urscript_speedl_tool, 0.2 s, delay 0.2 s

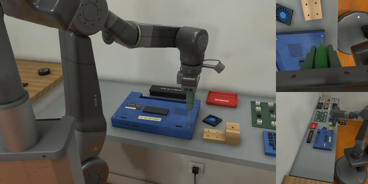R 154 469 773, 0 100 0, -32 0 -95, 24. Base. Camera 1438, -3 47 88, 100 5 0

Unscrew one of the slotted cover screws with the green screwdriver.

speedl(in_tool([0.000, 0.000, 0.000, 0.00, 0.00, 0.00]), a=5)
rq_move(255)
set_base([0.000, 0.000, 0.00])
